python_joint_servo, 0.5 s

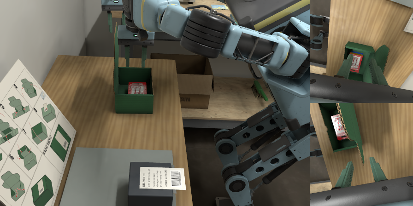R joints 141 28 -101 70 116 -87 -50, 615 -155 946, -5 21 -98, 100 3 -4, 40. L joints 146 29 -103 94 -70 85 -26, 533 123 940, 0 -4 -100, 100 4 0, 40. Torso joints 308. Base. Camera 496 1166 1450, -3 -84 -54, -100 0 5
right.servo_j([2.453, 0.481, -1.758, 1.228, 2.019, -1.513, -0.875])
right.gripper.move(0.040)
left.servo_j([2.548, 0.511, -1.796, 1.645, -1.218, 1.488, -0.446])
left.gripper.move(0.040)
torso.move(0.308)
base.move(0.000, 0.000, 0.000)

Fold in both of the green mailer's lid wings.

right.servo_j([2.446, 0.468, -1.759, 1.202, 2.020, -1.524, -0.896])
left.servo_j([2.476, 0.446, -1.774, 1.286, -1.162, 1.513, -0.719])
